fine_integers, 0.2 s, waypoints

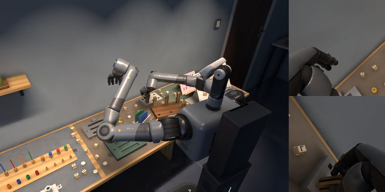R 689 -14 82, 6 -33 -94, 98 19 0, 16, tips 17 30 123, 25 63 124, 6 61 124, -13 40 64. L 565 269 334, 0 0 -100, -100 0 0, 96, tips 17 13 122, 29 -106 123, 6 -107 125, -18 -107 121. Base. Camera -445 654 1012, 71 -41 -57, -48 -88 2
68925,-1391,8232,18212,22049,-3195,1603,1676,2961,12276,2494,6278,12448,560,6149,12405,-1316,4024,6407,56491,26894,33388,22209,-22212,-7,9600,1683,1263,12196,2906,-10597,12349,560,-10689,12459,-1799,-10703,12099,0,0,0

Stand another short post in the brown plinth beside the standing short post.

68924,-1384,11236,18162,21987,-3245,103,1994,5946,11050,2391,4741,11849,560,4657,11705,-1319,4025,5987,56452,26891,33423,22214,-22209,-4,9600,1683,1262,12196,2906,-10597,12349,560,-10689,12459,-1799,-10703,12099,-16,0,-2
